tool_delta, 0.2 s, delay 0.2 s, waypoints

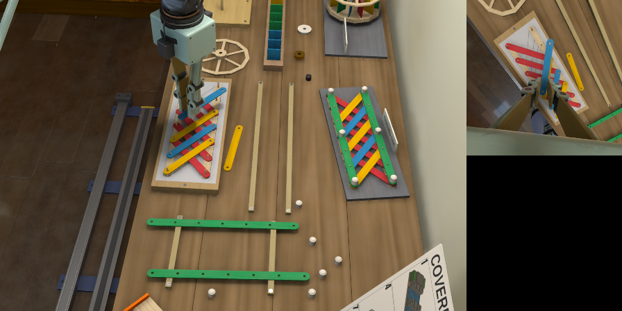R -107 990 1095, 1 100 -1, 71 -2 -71, 17. Camera 1079, 0 73 69, 100 0 0

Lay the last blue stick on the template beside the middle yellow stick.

R500476522502500500497
